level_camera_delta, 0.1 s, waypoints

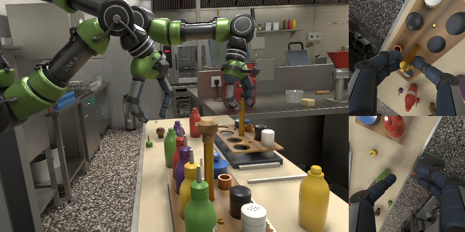R -60 131 592, 0 100 0, -82 0 -57, 38, tips 0 -28 145, 12 27 147, -12 26 146. L 216 160 804, 24 96 16, -77 29 -56, 22, tips 0 20 145, 12 -19 147, -12 -19 146. Base. Camera 1238, -1 23 97, 100 5 0

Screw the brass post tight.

R500500500500500500499t500500500i500500500m500501500 L500500499498418501500t500500500i500500500m500500500 B500500500
